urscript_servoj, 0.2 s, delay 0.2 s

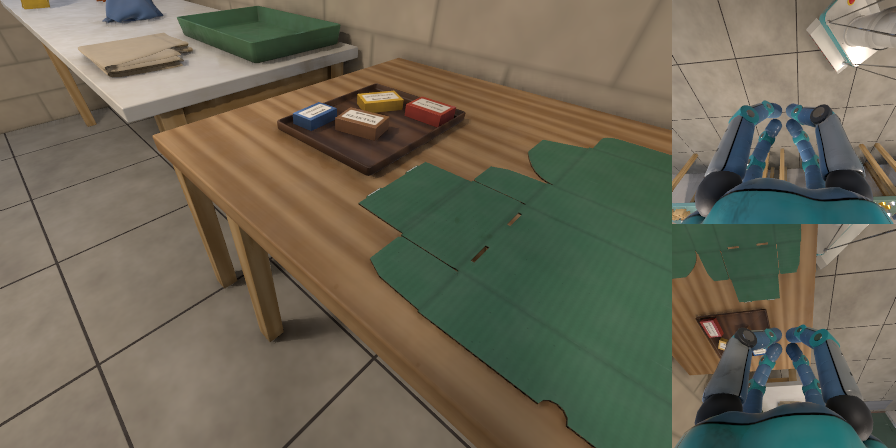R joints 95 16 -50 66 84 -112 -22, 481 2 1110, 0 0 -100, 0 100 0, 12, tips 0 -13 123, 12 0 123, 0 13 123, -12 0 123. L joints -5 102 30 125 -66 102 -50, 282 427 1103, 0 0 -100, 0 -100 0, 12, tips 0 13 124, 12 0 123, 0 -13 123, -13 0 124. Torso joints 450. Base. Head 7 42. Camera 159 10 1049, 74 9 -67, 12 -99 0
servoj([1.6591, 0.2824, -0.8654, 1.1557, 1.4583, -1.9624, -0.3802]) # right
rq_move(231) # right
set_thumb([0.000, -0.013, 0.123]) # right
set_index([0.012, 0.000, 0.123]) # right
set_middle([0.000, 0.013, 0.123]) # right
set_ring([-0.012, 0.000, 0.123]) # right
servoj([-0.0789, 1.7845, 0.5218, 2.1763, -1.1498, 1.7789, -0.8756]) # left
rq_move(231) # left
set_thumb([0.000, 0.013, 0.124]) # left
set_index([0.012, 0.000, 0.123]) # left
set_middle([0.000, -0.013, 0.123]) # left
set_ring([-0.013, 0.000, 0.124]) # left
set_torso([0.450])
set_base([0.000, 0.000, 0.0000])
set_head([0.1217, 0.7313])

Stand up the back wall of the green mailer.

servoj([1.6561, 0.2868, -0.8648, 1.1595, 1.4585, -1.9630, -0.3818]) # right
set_thumb([0.000, -0.012, 0.123]) # right
set_index([0.013, 0.000, 0.123]) # right
set_middle([0.000, 0.012, 0.123]) # right
set_ring([-0.013, 0.000, 0.123]) # right
servoj([-0.0775, 1.7952, 0.5129, 2.1733, -1.1468, 1.7671, -0.8870]) # left
set_thumb([0.000, 0.012, 0.123]) # left
set_index([0.013, 0.000, 0.124]) # left
set_middle([0.000, -0.012, 0.123]) # left
set_base([-0.016, 0.011, -0.2271])
